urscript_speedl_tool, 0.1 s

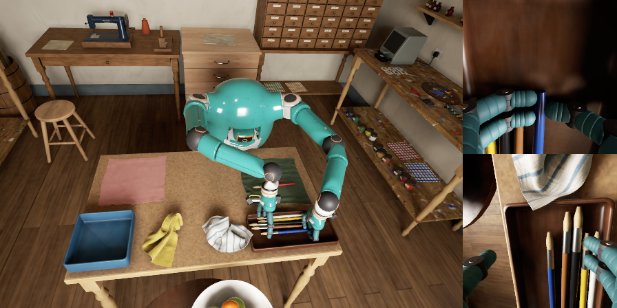R 195 914 577, 4 96 -27, -12 27 96, 101, tips 0 -59 145, 12 58 147, -12 59 146. L 388 993 602, -3 100 10, 13 10 -99, 8, tips 0 13 128, 12 -11 130, -12 -12 130. Base. Camera 1000, 5 69 72, 100 -7 0

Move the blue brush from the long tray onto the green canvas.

speedl(in_tool([0.000, 0.000, 0.000, 0.00, 0.00, 0.00]), a=5) # right
rq_move(52) # right
set_thumb([0.000, 0.000, 0.000]) # right
set_index([0.000, 0.000, 0.000]) # right
set_middle([0.000, 0.000, 0.000]) # right
speedl(in_tool([0.023, -0.002, -0.017, -0.05, 0.00, 0.01]), a=5) # left
rq_move(247) # left
set_thumb([0.000, 0.000, 0.000]) # left
set_index([0.000, 0.000, 0.000]) # left
set_middle([0.000, 0.000, 0.000]) # left
set_base([0.000, 0.000, 0.00])
